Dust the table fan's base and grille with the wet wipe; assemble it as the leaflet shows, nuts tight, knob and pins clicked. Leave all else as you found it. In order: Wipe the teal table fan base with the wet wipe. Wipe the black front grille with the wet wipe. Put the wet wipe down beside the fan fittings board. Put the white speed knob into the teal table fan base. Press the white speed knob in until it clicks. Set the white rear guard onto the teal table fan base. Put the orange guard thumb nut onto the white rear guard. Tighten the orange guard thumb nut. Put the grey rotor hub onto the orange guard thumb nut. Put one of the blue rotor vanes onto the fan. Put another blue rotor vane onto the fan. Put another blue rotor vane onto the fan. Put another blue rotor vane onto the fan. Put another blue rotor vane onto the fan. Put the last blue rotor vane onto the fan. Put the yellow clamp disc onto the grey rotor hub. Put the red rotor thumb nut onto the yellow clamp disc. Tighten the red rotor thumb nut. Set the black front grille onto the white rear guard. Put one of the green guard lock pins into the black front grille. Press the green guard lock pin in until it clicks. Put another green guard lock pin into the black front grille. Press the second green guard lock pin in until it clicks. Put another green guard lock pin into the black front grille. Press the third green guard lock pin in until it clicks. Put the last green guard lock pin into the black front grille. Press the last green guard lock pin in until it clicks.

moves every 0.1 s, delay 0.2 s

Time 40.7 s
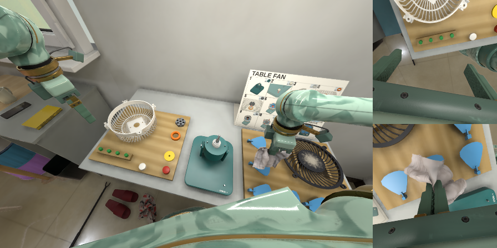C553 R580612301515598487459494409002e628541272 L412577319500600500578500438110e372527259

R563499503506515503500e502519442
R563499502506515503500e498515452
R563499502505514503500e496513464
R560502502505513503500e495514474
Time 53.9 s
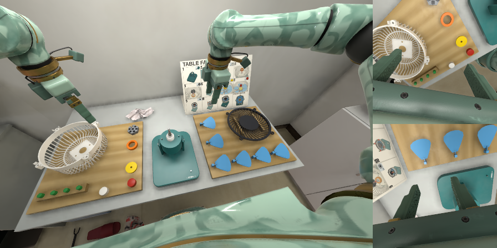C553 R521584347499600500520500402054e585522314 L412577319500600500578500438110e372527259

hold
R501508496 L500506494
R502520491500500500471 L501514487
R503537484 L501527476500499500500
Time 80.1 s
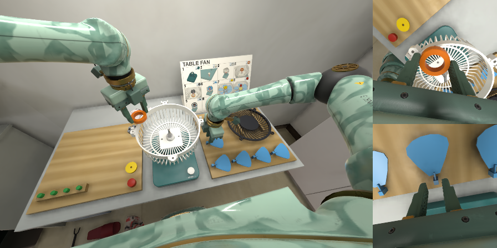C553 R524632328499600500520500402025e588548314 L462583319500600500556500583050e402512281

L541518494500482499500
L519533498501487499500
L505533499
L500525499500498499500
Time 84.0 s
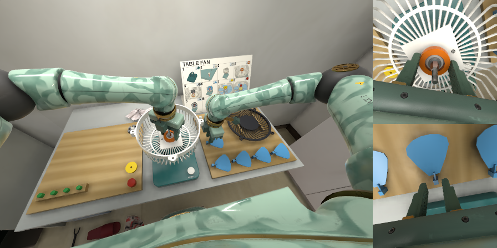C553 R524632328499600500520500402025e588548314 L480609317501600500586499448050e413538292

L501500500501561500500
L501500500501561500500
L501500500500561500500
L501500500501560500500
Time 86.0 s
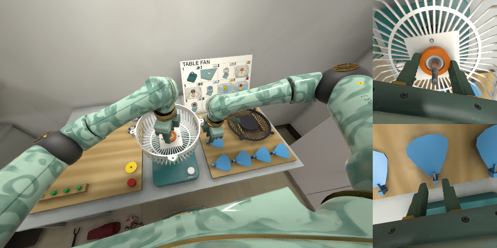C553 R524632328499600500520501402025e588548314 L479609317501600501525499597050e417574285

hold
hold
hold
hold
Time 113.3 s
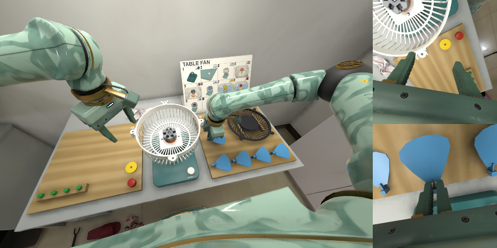C553 R524625328499600501518501402008e590543314 L444581301502600501463502407067e379527268

R499439500 L479539489499464501500
R499441499 L489549494499464500500
R496443498 L496557498499463500500
R487452497 L499560499500463501500
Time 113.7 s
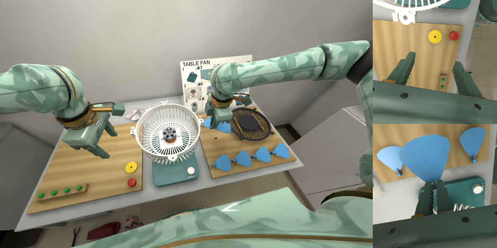C553 R524599328499600501518501402008e593529312 L434597296501600501517500402067e372534260

R478461495 L500560500500464500500
R467471492 L500559500501466500500
R458481490 L500554499501469500500
R449490488 L500541499501476500500
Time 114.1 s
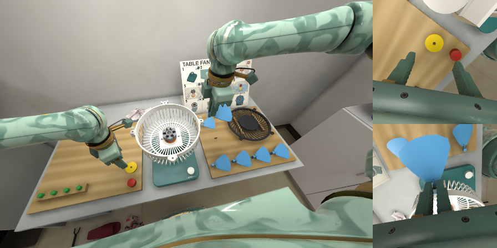C553 R517583326499600501519501402008e589519312 L434620296501600500561499420067e373544262

R445497487 L500525500500484500500
R448506488 L500511500
R456516490e458505507 L501503500
R474531493e474515507 L501500500501500500500
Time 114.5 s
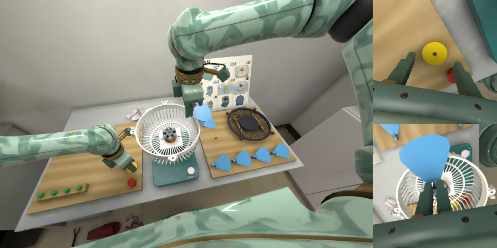C553 R493580320500600500519500402008e563513317 L434636296500600500582500443067e375555263

R492540497
R501530500
R501511500
hold
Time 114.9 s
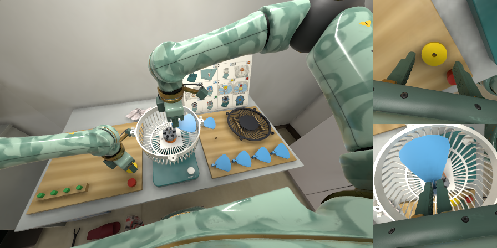C553 R486593319500600500519500402008e556519319 L434636296501600501582500443067e375555263

hold
hold
hold
R501503500
R500506500
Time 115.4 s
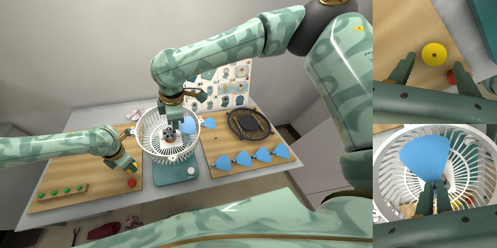C553 R486594319499600500519500402008e556521320 L434636296501600501582500443067e375555263

R500509500
R500510500
R500509500
R500507500
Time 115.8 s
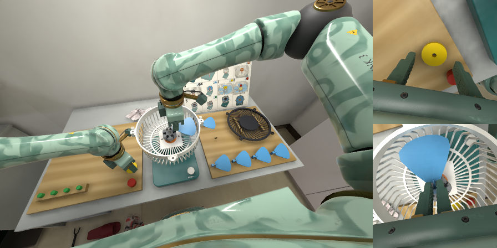C553 R486598319499600500519500402008e555523320 L434636296501600501582500443067e375555263

R500507499
R500508499
R501507499
R501504500
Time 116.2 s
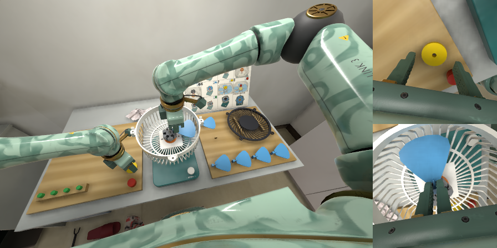C553 R486601319499600500519500402008e555525321 L434636296501600501582500443067e375555263

R501502500
hold
hold
R501501500500500500510
R501501500500500500506
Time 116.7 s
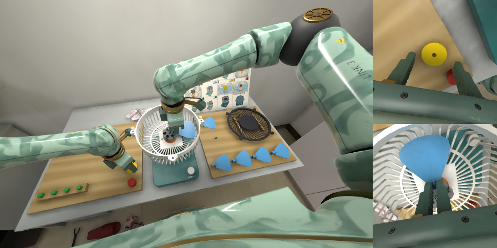C553 R486602319499600500519501402008e555526321 L434636296501600501582500443067e375555263

hold
L500499500
R500496499
R500489499
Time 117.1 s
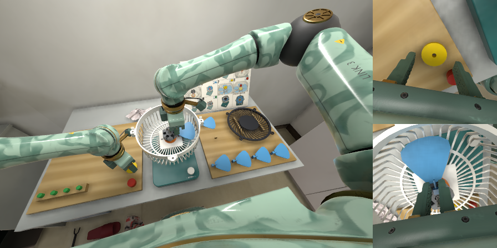C553 R486602319499600500519500402014e555527321 L434636296501600501582500443067e375555263

R506481497
R516474492
R530472485500500500512
R544473478
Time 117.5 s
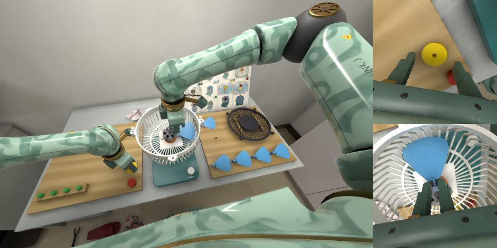C553 R488597318499600500519501402014e559521320 L434636296501600501582500443067e375555263

R553479474
R557486473
R554496474
R549507477
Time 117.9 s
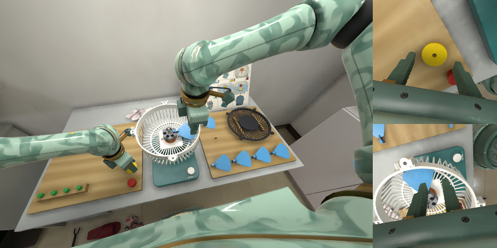C553 R506587309498600501519501402026e580515314 L434636296501600501582500443067e375555263

R537523483
R523540491
R512553496
R505560496
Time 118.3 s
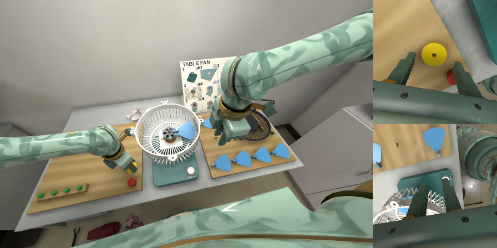C553 R524593301498600501519501402026e595522309 L434636296501600501582500443067e375555263

R502561496
R501560496
R501551497
R500536499
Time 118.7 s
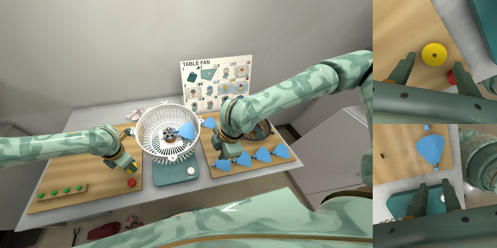C553 R527619300499600500519500402026e593540312 L434636296501600501582500443067e375555263

R500520500
hold
R500501500
hold
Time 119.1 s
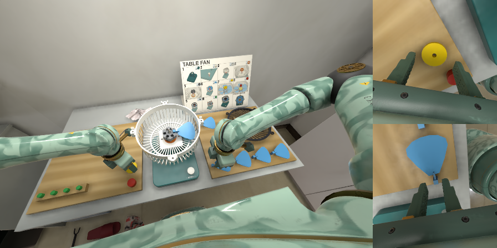C553 R527632299499600500518500402026e591547313 L434636296500600501582500443067e375555263

hold
R500507499
R500514499
R500517500
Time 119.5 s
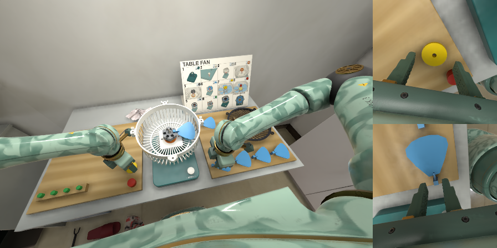C553 R527633299499600501518501402026e591548313 L434636296501600501582500443067e375555263

R500515500
R500510499
R500503499500499500474
R500500500
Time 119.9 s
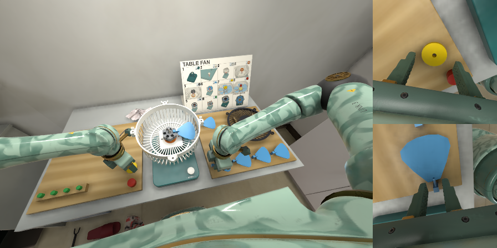C553 R527640299499600500518501402026e590553313 L434636296501600501582500443067e375555263

hold
hold
R500499500
R500494500
R500486499
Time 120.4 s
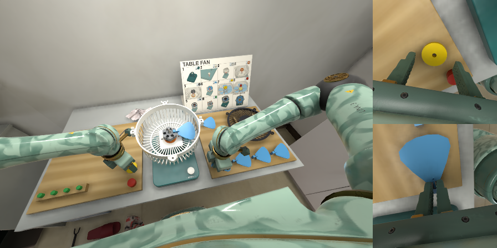C553 R527640300499600500519501402008e590553313 L434636296501600501582500443067e375555263

R499473500
R496460501
R492447502
R489439503
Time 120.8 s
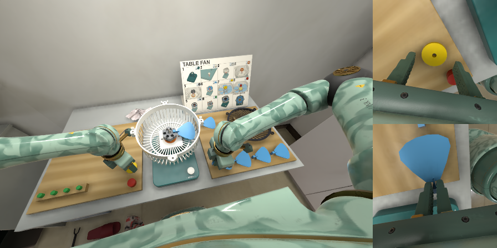C553 R526629300499600501519501402008e591545313 L434636296500600501582500443067e375555263

R488435503
R488435503500501499500
R485438504500503499500
R480444506499507500500
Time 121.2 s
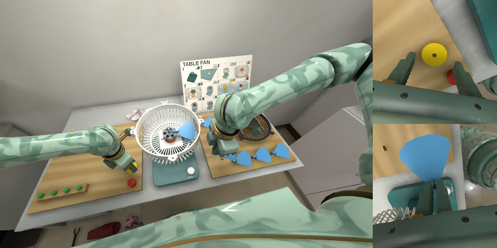C553 R521602301499600501519501402008e590526313 L434636296500600501582500443067e375555263

R471455509499514500500
R461466512500522500500
R450480515500531500500
R443491517500538500500
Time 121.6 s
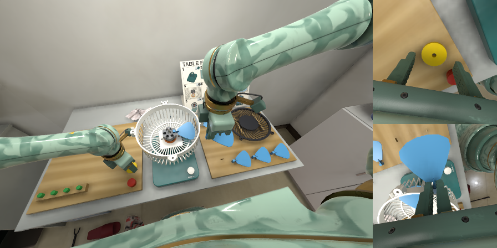C553 R512583304499600500504500400008e584513312 L434636296500600501582500443067e375555263

R443502517500542501500
R450512515501542501500
R469530510501536501500
R488542504501526501500e477512505
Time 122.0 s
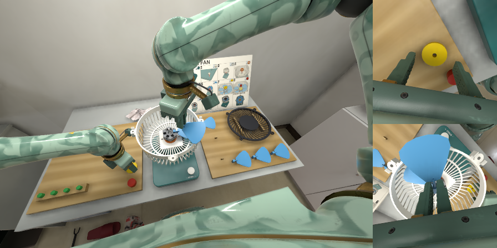C553 R486582311500600500443500418008e555503313 L434636296500600501582500443067e375555263

R499531501501514501500
R501512500500505501500
R501502499
hold
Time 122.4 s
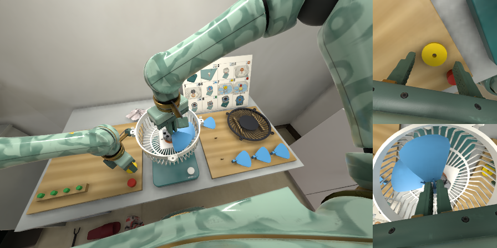C553 R483594312499600500425499434008e548507315 L434636296500600501582500443067e375555263

R501500500
R500503500
R500507500
R500509500
R500510500
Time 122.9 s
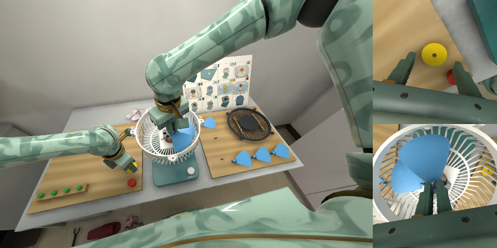C553 R483594313499600500425499434008e548508315 L434636296501600501582500443067e375555263

R500509499
R500507499
R500507500
R501508500
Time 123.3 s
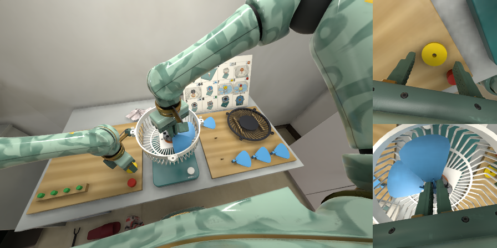C553 R483599313499600500425499434008e547511316 L434636296501600501582500443067e375555263

R501507499
R500504499
hold
hold
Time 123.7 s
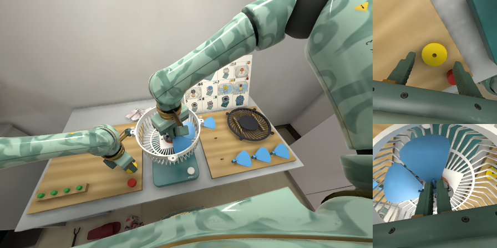C553 R483602313499600500425499434008e547512317 L434636296501600501582500443067e375555263

R501501500500500500510
R501501500500500500506
R500501499
hold
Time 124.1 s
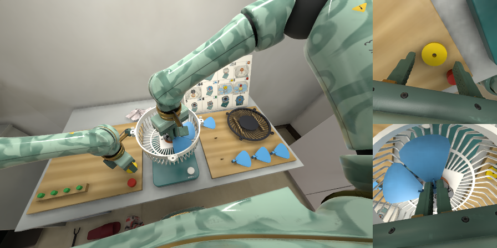C553 R483602313499600500425499434015e547512317 L434636296501600501582500443067e375555263

R500496499
R500490500
R503482504500496500500
R509474511500489500500
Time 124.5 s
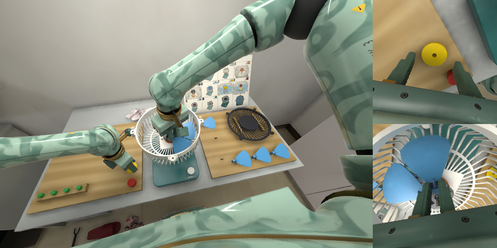C553 R483601313499600500425499434014e547511317 L434636296501600501582500443067e375555263

R517468522500480500512
R526467532500470500500
R531469540500464500500
R534472543500461499500
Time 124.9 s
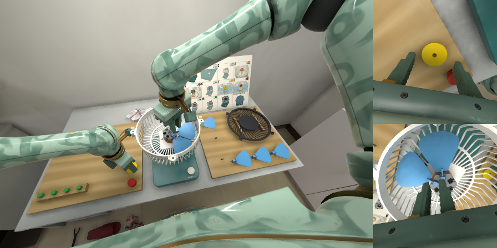C553 R488590320498600500441499419026e559509316 L434636296501600501582500443067e375555263

R534482543500462499500
R534493544501463500500
R531510540501470500500
R524529531501480499500
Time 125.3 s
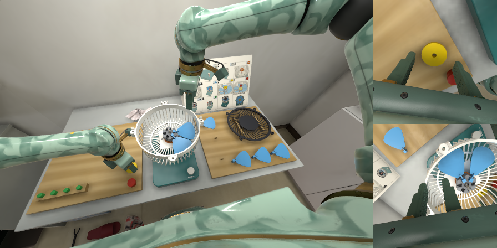C553 R503580338498600500493500400026e573516317 L434636296501600501582500443067e375555263

R517545522501489499500
R511555515
R509561512
R509562511e498534503
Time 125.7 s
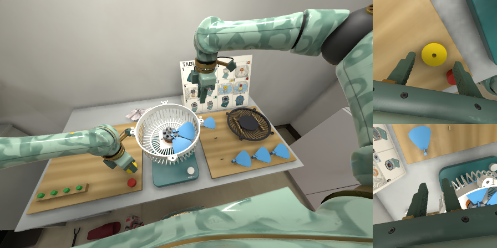C553 R512590349499600500519500402026e576526318 L434636296501600501582500443067e375555263

R508561510e496533502
R507558509e494533501
R506549508
R504534505
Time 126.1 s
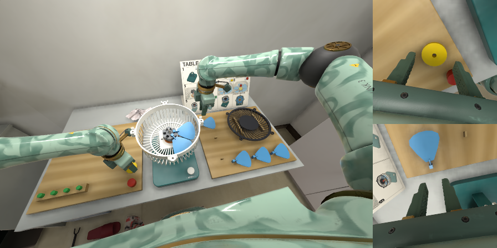C553 R516619355499600500519500402026e575544320 L434636296500600501582500443067e375555263

R502519502
hold
hold
hold
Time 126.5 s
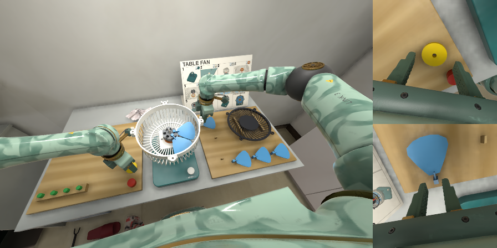C553 R518632358499600501519501402026e573550319 L434636296500600501582500443067e375555263

hold
R500508499
R500515499
R500517499
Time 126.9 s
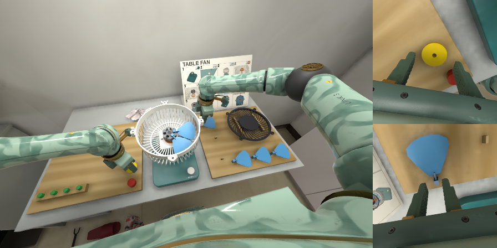C553 R518633358500600501519501402026e573551319 L434636296501600501582500443067e375555263

R500515499
R500509499
R500503500500500500474
hold
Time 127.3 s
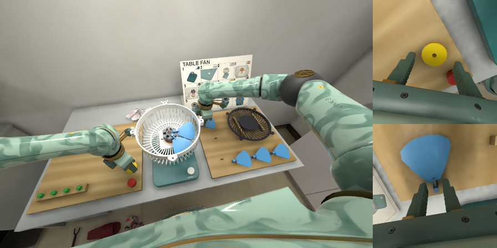C553 R518639357500600501519501402026e572554319 L434636296501600501582500443067e375555263

hold
R500499499
R500498499
R500494500
R500487499
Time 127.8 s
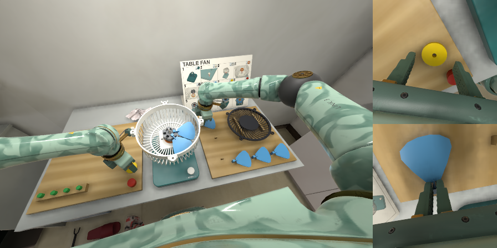C553 R518639357500600501519501402008e572555319 L434636296501600501582500443067e375555263

R498476497
R494464494
R489452489e504469502
R484445485e501464502
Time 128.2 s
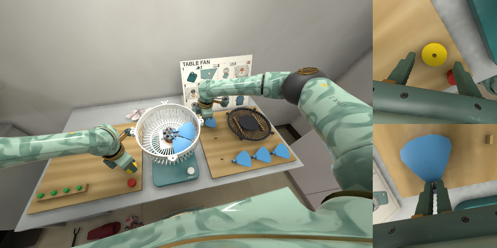C553 R518634357499600501519501402008e573552319 L434636296501600501582500443067e375555263

R482441483e498463501
R481440483499500500500e495463500
R481440483
R481442481499498500500
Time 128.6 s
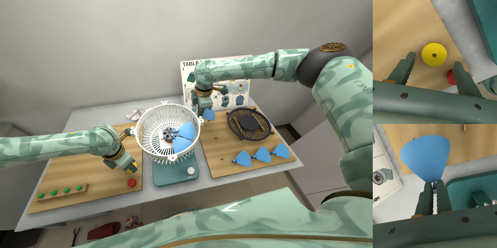C553 R512611351499600501519502402008e574537320 L434636296501600501582500443067e375555263

R478449478499492500500
R472458475499485500500
R465472469500473499500
R460485463500461500500
